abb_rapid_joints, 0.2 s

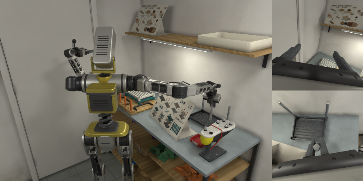R joints 85 130 -95 82 102 -52 -14, 133 -753 226, 40 -30 -87, -61 -80 -1, 15. L joints 63 -2 20 124 31 -109 -18, 491 220 575, 90 -43 -7, -43 -90 -7, 110. Torso joints 481. Base. Camera -1224 -275 914, 92 5 -38, 4 -100 -3
T_ROB_R: MoveAbsJ [84.7,129.6,-95.1,81.5,102.1,-52.4,-14.1], vmax, fine, tool0;
T_ROB_R: g_MoveTo 15.1;
T_ROB_L: MoveAbsJ [63.2,-2.4,20.4,124.1,31.1,-109.0,-17.6], vmax, fine, tool0;
T_ROB_L: g_MoveTo 110.0;
Set_torso [481.2];
Set_base [0.0,0.0,0.0];

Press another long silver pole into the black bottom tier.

T_ROB_R: MoveAbsJ [89.1,127.6,-103.1,76.5,102.7,-47.5,-17.5], vmax, fine, tool0;
T_ROB_R: g_MoveTo 0.0;
T_ROB_L: MoveAbsJ [63.2,-2.3,20.4,124.2,31.1,-109.0,-17.6], vmax, fine, tool0;
